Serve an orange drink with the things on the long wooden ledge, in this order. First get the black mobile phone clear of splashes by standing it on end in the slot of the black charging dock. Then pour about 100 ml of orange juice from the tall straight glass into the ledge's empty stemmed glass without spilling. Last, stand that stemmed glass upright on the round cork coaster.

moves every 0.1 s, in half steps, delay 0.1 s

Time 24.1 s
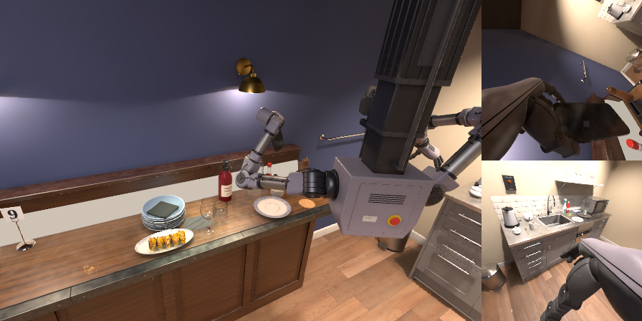C524 R747622538518589543589504455096t515488623i526605624m505606625r484606622l460602603e737547460 L554600582497576565427542447051t516501624i524414626m505455563r488457555l472459551e517647513

L563556556484504506500
L563556556484502506500
L565558557484502506500
L565560557484504506500
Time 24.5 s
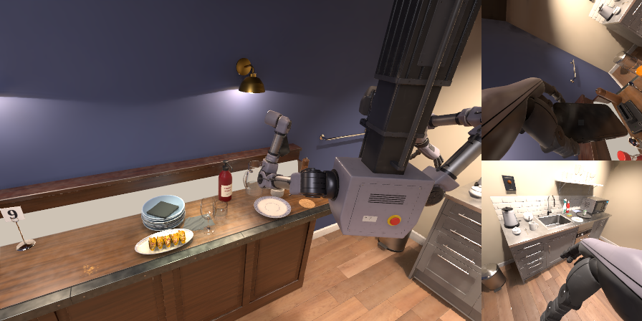C524 R747622538518589543589503455096t515488623i526605624m505606625r484606622l460602603e737547460 L567613593496583556424534445051t516500624i524414626m505455563r488457555l472459551e547657531

L566560558484504506500
L565556557484504506500
L566558558484504506500
L566560559486504507500
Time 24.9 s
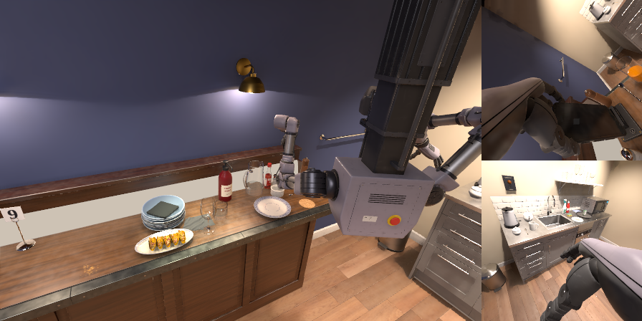C524 R747622538518589543589503455096t515488623i526605624m505606625r484606622l460602603e737547460 L581626605494589546421524444050t516500624i524414626m505455563r488457555l472459551e572659536

L562558558486502507500
L564558559486502507500
L562556558487504505500
L554556556487504505500
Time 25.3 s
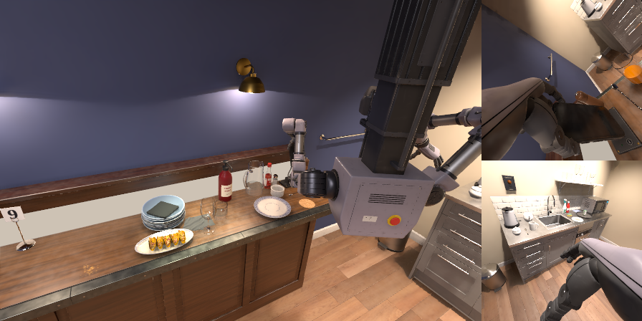C524 R747622538518589543589504455096t515488623i526605624m505606625r484606622l460602603e737547460 L595639617491593535419513443050t516500624i524414626m505455563r488457555l472459551e588656537

L537554555489502506500
L515548555494502504500t501478500
L499544552498500504500
L486540546499500502500
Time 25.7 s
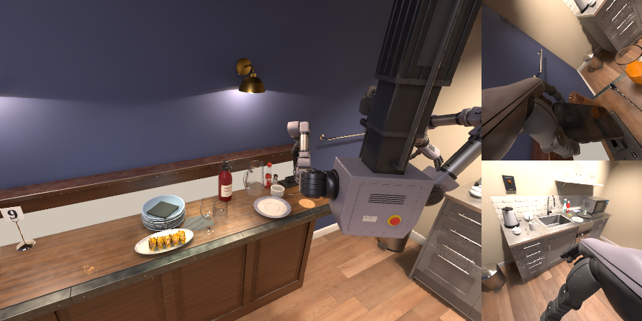C524 R747622538518589543589504455096t515488623i526605624m505606625r484606622l460602603e737547460 L603650627488596527417505445050t516500624i524414626m505455563r488457555l472459551e593650539

L482536540
L482534531502500501500
L487530520
L493526512
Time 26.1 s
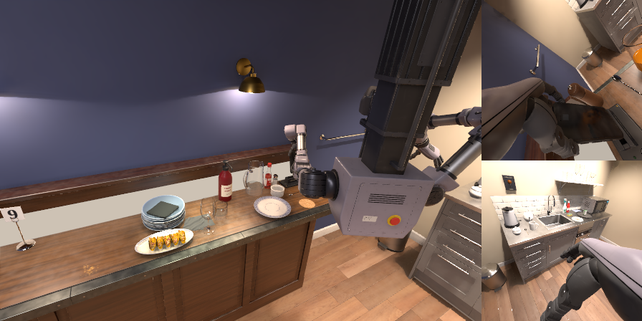C524 R747622538518589543589504455096t515488623i526605624m505606625r484606622l460602603e737547460 L600660637487596526416504445050t514500624i524414626m505455563r488457555l472459551e590646541

L495520507
L496514505
L498508504
Lt504478500
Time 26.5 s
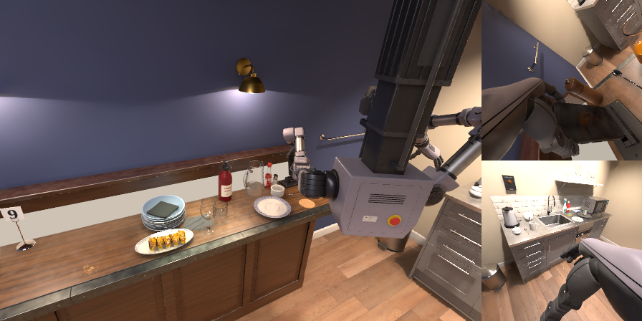C524 R747622538518589543589504455096t515488623i526605624m505606625r484606622l460602603e737547460 L599665639487596526417504445050t514500624i524414626m505455563r488457555l472459551e589647541

hold
hold
L500500500
L502504496501498498500
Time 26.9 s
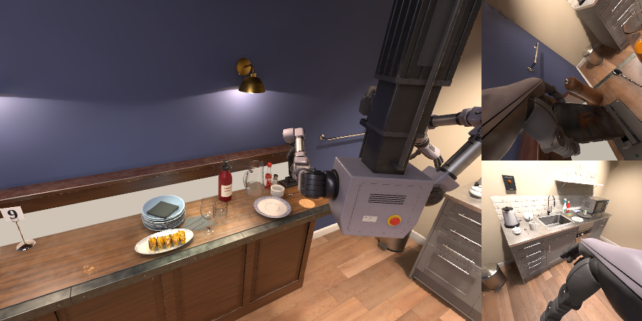C524 R747622538518589543589504455096t515488623i526605624m505606625r484606622l460602603e737547460 L599666639487595527417504445050t516500624i524414626m505455563r488457555l472459551e589647541

L500506496
L498508499
L498508505
L497506507
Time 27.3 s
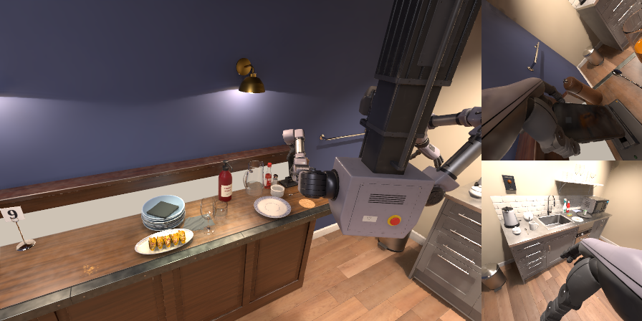C524 R747622538518589543589504455096t515488623i526605624m505606625r484606622l460602603e737547460 L599667639487595527417505444050t516500624i524414626m505455563r488457555l472459551e589649540

L495504507
L495504507
L496506509
L496504509
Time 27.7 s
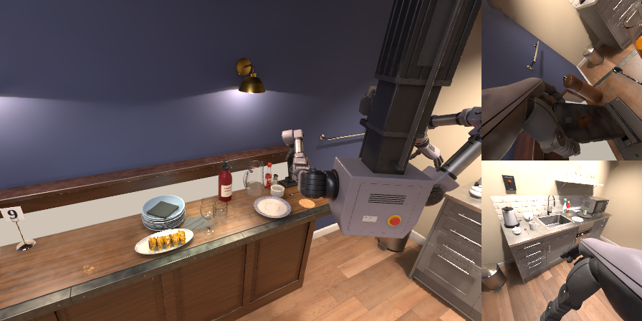C524 R747622538518589543589504455096t515488623i526605624m505606625r484606622l460602603e737547460 L598669640487595527417505444050t516500624i524414626m505455563r488457555l472459551e588648540

L498504505
L499506502
L502508496
L503506493
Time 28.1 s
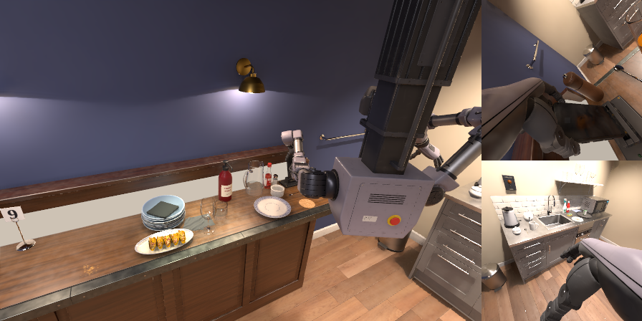C524 R747622538518589543589504455096t515488623i526605624m505606625r484606622l460602603e737547460 L598670642487595527417505444050t516500624i524414626m505455563r488457555l472459551e588647541

L504502491t501478500
L506502492
L506504492
L506502492
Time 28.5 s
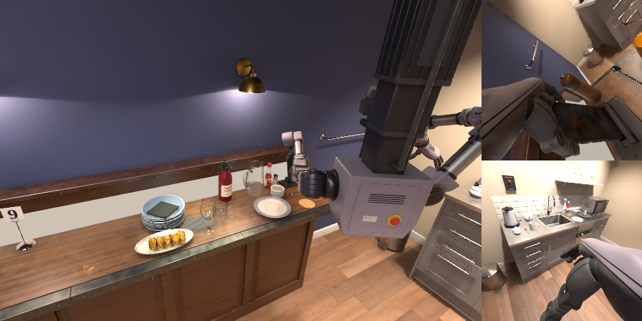C524 R747622538518589543589504455096t515488623i526605624m505606625r484606622l460602603e737547460 L599672640487595527417505444050t515500624i524414626m505455563r488457555l472459551e588650540

L504502491
L504502491
L506502492
L506502492
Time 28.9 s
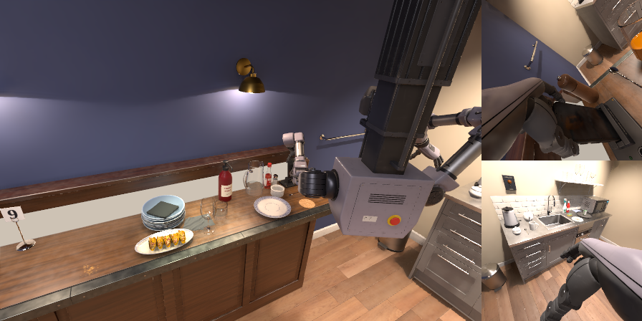C524 R747622538518589543589504455096t515488623i526605624m505606625r484606622l460602603e737547460 L600672638487595527417505444050t514500624i524414626m505455563r488457555l472459551e589653538

L504504491
L503504493498500499500t504478500
L506502492
L506502492
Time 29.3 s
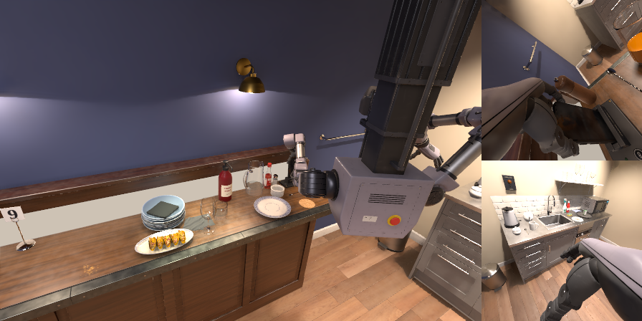C524 R747622538518589543589504455096t515488623i526605624m505606625r484606622l460602603e737547460 L601674636487596527417505444050t514500624i524414626m505455563r488457555l472459551e590655537

L504504491
L504504491
L506502492
L506502492
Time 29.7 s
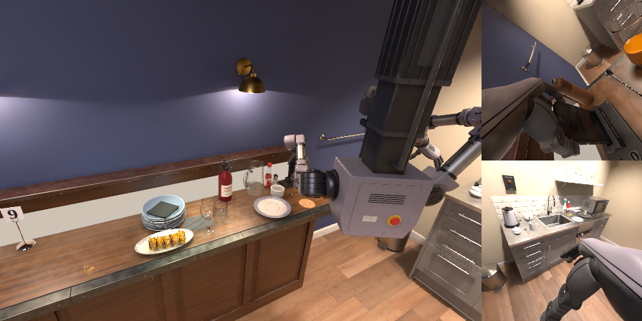C524 R747622538518589543589504455096t515488623i526605624m505606625r484606622l460602603e737547460 L602674634488596527417505444050t515500624i524414626m505455563r488457555l472459551e591658536

L503504493
L502508496
L500508500
L500508500
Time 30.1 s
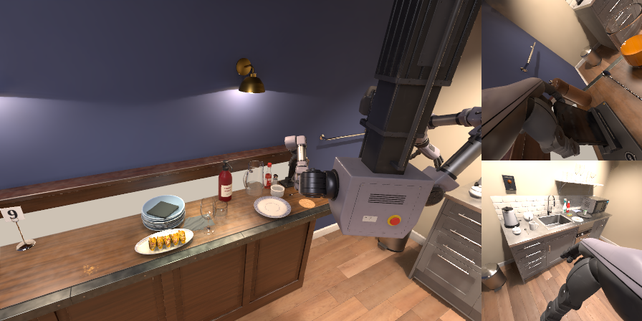C524 R747622538518589543589504455096t515488623i526605624m505606625r484606622l460602603e737547460 L603676632488596527417505444050t515500624i524414626m505455563r488457555l472459551e592660535

L500510500
L500510500
L501498498
hold
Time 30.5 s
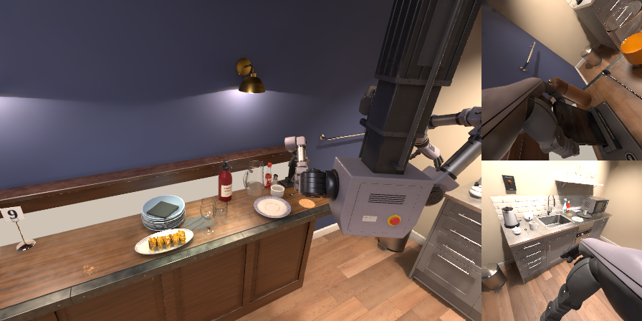C524 R747622538518589543589504455096t515488623i526605624m505606625r484606622l460602603e737547460 L603677633488595527417505444050t515500624i524414626m505455563r488457555l472459551e592660534

hold
hold
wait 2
L498500499t503485501i499513499
Lt501497500i500503500
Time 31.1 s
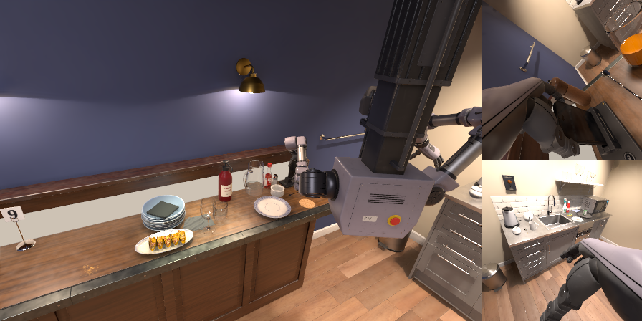C524 R747622538518589543589504455096t515488623i526605624m505606625r484606622l460602603e737547460 L603677632488596527417505444050t515500624i524414626m505455563r488457555l472459551e592660534

Lt500501500i500499500
hold
Lt500501500
Lt500501500i500499500
Lt500504500i500497500
Lt500505500i501492500m500501504r500501504l500502503
Lt500502500i501492500m500501506r500501505l501503505
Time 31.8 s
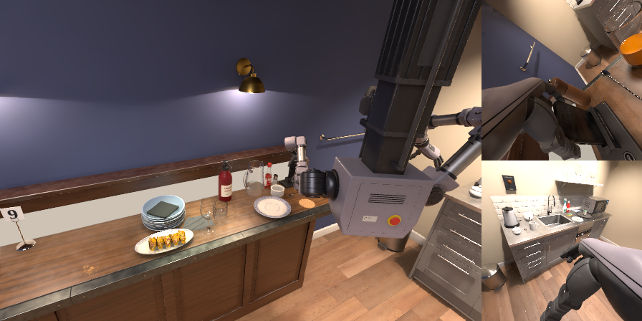C524 R747622538518589543589504455096t515488623i526605624m505606625r484606622l460602603e737547460 L602677632488596526417505444057t515505624i524409626m505455563r488457556l472460551e592660534

Lt500499500i500496500m500500506r500501506l501502506
R500500500501502503500 Lt500501500i500497500m500500506r500501505l500501505
R499504502502506505500 L501494498t500505499i500495500m500500505r500501505l500500504
R498508504503516512500 L503486497503500499500t500506499i501492499m500500504
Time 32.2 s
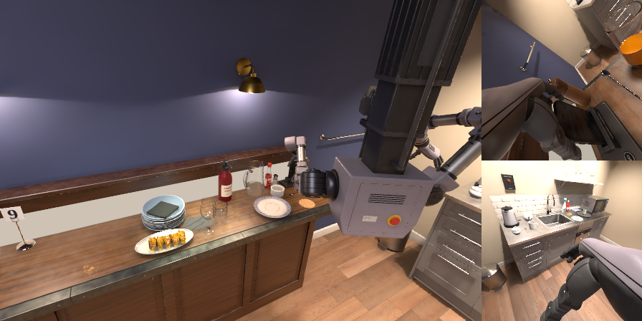C524 R747622538517589543589505454096t515488623i526605624m505606625r484606622l460602603e737548460 L602677632488596526417505444063t515507624i525402626m505456571r489459563l473462558e592660534

R496516505507528523500 L505474493m500500502
R495522507510540533500 L508464486
R492526508511550540500 L514452473
R492526509509554543500 L516444463
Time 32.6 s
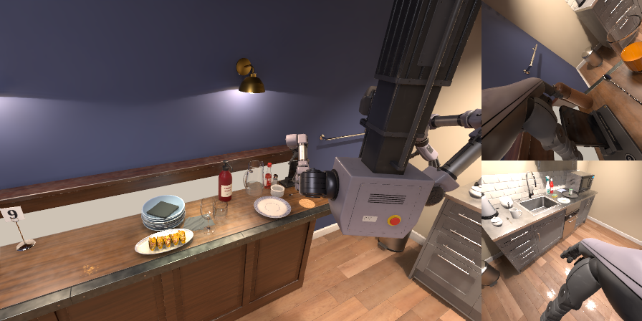C524 R746626540510589545572524435096t515488623i526605624m505606625r484606622l460602603e741551463 L604670630488595528417506444071t515512623i526396625m505456574r489459565l473462559e593660534

R489528510509556545500 L512438453500494496500
R488526512505558544500 L498434449501486492500
R487528514502560545500 L472432449503474488500
R485526515500560546500 L445432452504464482500
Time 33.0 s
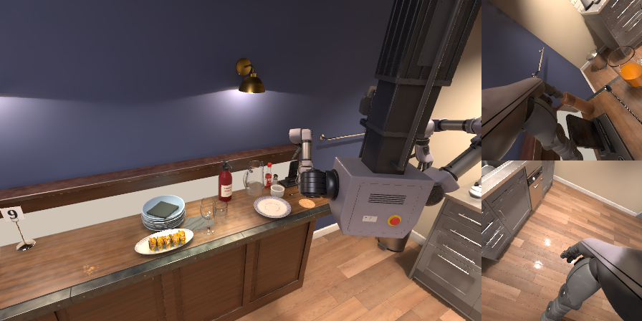C524 R743632542501588547525545415096t515488623i526605624m505606625r484606622l460602603e751559467 L605656620490595529422510438071t515512623i526396625m505456574r489459565l473462559e597662532

R484526517498558545500 L421436452506454476500
R482528521496560544500 L405440452510448472500
R481528522494560543500 L402444450517448472500
R481528524493558541500 L403448448520448474500
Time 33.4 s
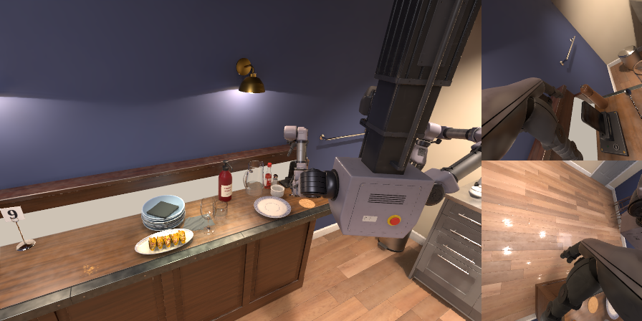C524 R739638546493588547470543415096t515488623i526605624m505606625r484606622l460602603e759570470 L588642609497594533451528417071t515512623i526396625m505456574r489459565l473462559e589667531

R479530528490558542500 L401448448526448476500
R476532529490558542500 L403450453529452480500
R475536533488560543500 L399450456531454483500
R475538533488558543500 L400450460532456488500
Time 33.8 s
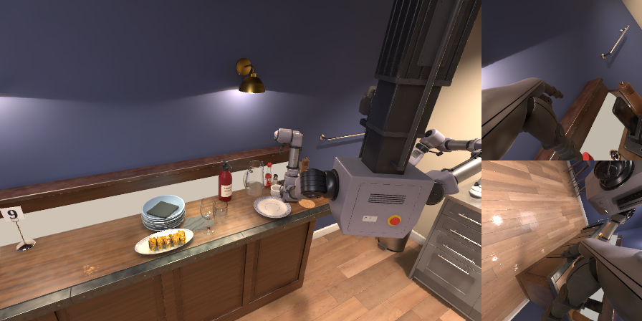C524 R734645553485588545424519438096t515488623i526605624m505606625r484606622l460602603e765581472 L566630599497586551491551414071t515512623i526396625m505456574r489459565l473462559e575674526

R474540534490556543500 L400450469529458489500
R474542534489558545500 L395454471527456488500
R475542533489558545500 L393466475524454486500
R477540532490556543500 L395480476520452485500
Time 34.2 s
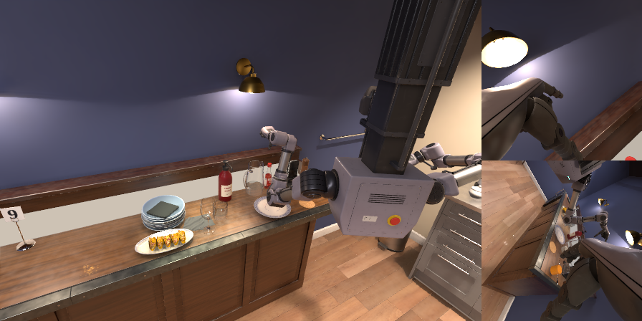C524 R728654560476586544404485477096t515488623i526605624m505606625r484606622l460602603e770593472 L543620593486574566523567429071t515512623i526396625m505456574r489459565l473462559e556677520

R480538531490558543500 L395498471520450480500
R482536527491558546500 L402514464520450478500
R485534520492556547500 L419532456521454481500
R490530518491556546500 L438544451524460484500
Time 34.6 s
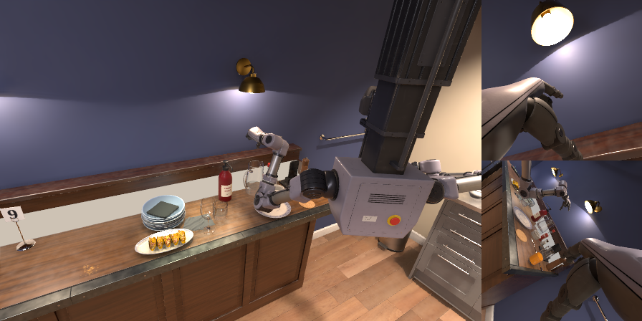C524 R724661566468581548412456515096t515488623i526605624m505606625r484606622l460602603e774608467 L523619587474568568552570450071t515512623i526396625m505456574r489459565l473462559e539678510

R495522517491554546500 L461554446527466488500
R496518518489554550500 L483560440529474489500
R501516518485550550500 L506564437530484491500
R501518518480544550500 L521568437531492490500
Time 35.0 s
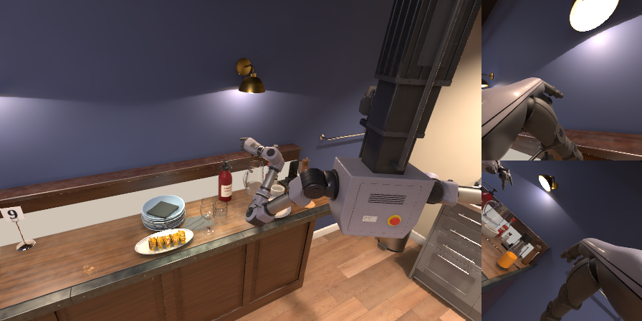C524 R723666571460572557453431555096t515488623i526605624m505606625r484606622l460602603e775628457 L514630574462555575569570483071t515512623i526396625m505456574r489459565l473462559e528684488

R502518521477534547500 L528568442529496484500
R502516525479524543500 L528564451524498480500
R513520536476522544500 L531568459523498473500
R527532549470522553500 L532580462525496463500
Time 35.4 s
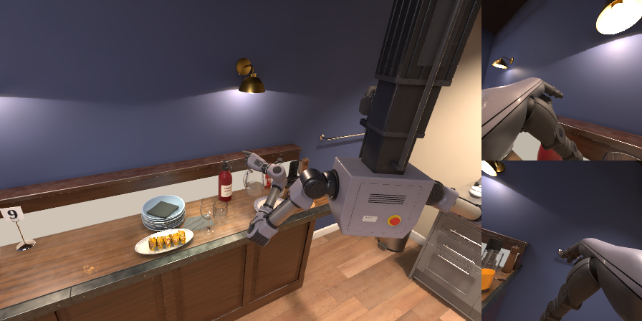C524 R724670576448565556495433574096t515488623i526605624m505606625r484606622l460602603e770652452 L520644562466542584578563500071t515512623i526396625m505456574r489459565l473462559e530691465

R540544559467520560500 L531588474524492451500
R552552566468516562500 L527588492520488445500
R563560571469514565500 L528582510516486444500
R568562565474514565500 L529566519511488450500
